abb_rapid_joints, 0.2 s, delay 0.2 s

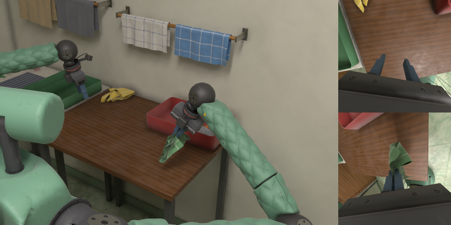R joints 72 41 -51 119 -82 94 -105, 654 -74 154, 0 46 -89, 0 -89 -46, 3. L joints 119 73 -104 115 98 -85 18, 692 432 162, 22 -9 -97, -40 -92 0, 50. Torso joints 456. Camera -357 -710 903, 73 48 -48, 56 -83 2
T_ROB_R: MoveAbsJ [71.6,40.7,-50.6,118.6,-82.4,94.0,-104.9], vmax, fine, tool0;
T_ROB_R: g_MoveTo 3.3;
T_ROB_L: MoveAbsJ [118.6,72.9,-104.5,114.6,98.0,-84.9,18.1], vmax, fine, tool0;
T_ROB_L: g_MoveTo 49.8;
Set_torso [456.3];

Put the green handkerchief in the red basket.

T_ROB_R: MoveAbsJ [80.9,34.0,-58.7,111.9,-83.7,100.1,-102.8], vmax, fine, tool0;
T_ROB_R: g_MoveTo 3.6;
T_ROB_L: MoveAbsJ [119.2,74.5,-105.2,113.8,94.3,-82.8,23.2], vmax, fine, tool0;
